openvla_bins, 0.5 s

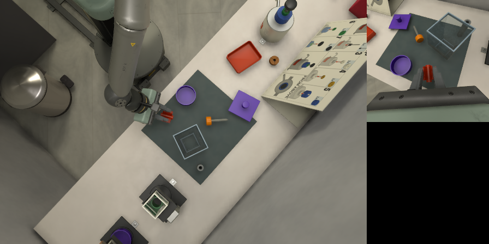R -63 -26 987, 58 25 78, -26 96 -11, 23. Camera 1072, -1 -11 -99

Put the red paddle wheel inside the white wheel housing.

104 176 50 132 124 156 41
